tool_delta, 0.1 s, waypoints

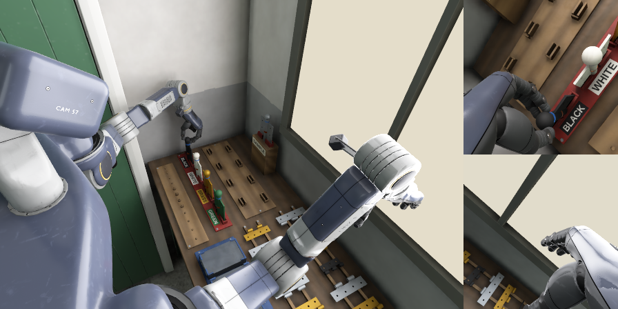R 314 490 377, 0 100 0, 83 0 55, 96, tips 15 -12 123, 21 106 124, 4 106 125, -13 107 122, -28 104 102. L -193 760 972, -41 91 -4, -91 -41 -8, 19, tips 15 -29 124, 24 -63 125, 6 -63 125, -10 -42 56, -22 -42 51. Base. Camera 1749, 0 66 75, 100 0 0

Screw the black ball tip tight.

R500500500500500500500t500500500 L502501501500456598486t500486496i499506498m500507497r500499500l501501501 B500500500
